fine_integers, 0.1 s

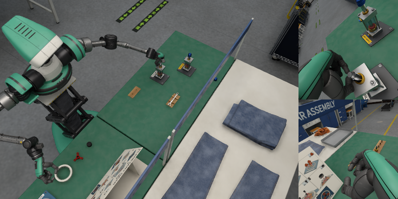R 532 -443 272, 69 27 -67, 35 -94 -1, 6, tips 17 32 106, 18 62 108, 7 43 74, -9 40 66, -22 39 59. L 475 636 129, 0 0 -100, -4 -100 0, 0, tips 17 -35 106, 19 -55 108, 6 -44 69, -10 -41 62, -22 -40 56. Base. Camera 1123 -467 1574, -30 45 -84, 82 57 2
53208,-44267,27191,-26927,-4768,-11953,629,1684,3160,10591,1783,6237,10803,669,4343,7413,-948,4028,6555,-2159,3935,5907,47497,63624,12851,31409,-573,-22,0,1661,-3451,10615,1905,-5511,10764,602,-4369,6919,-955,-4095,6183,-2168,-3956,5582,0,0,0

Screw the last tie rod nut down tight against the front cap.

53237,-44193,27174,-26938,-4772,-11944,633,1692,3152,10592,1757,6264,10827,667,4351,7432,-954,4041,6523,-2138,3932,5842,47565,63755,12636,30935,-5479,-24,0,1791,-4154,10304,1968,-4829,10367,598,-4361,6775,-1055,-4196,5983,-2062,-4050,5438,4,-8,-1
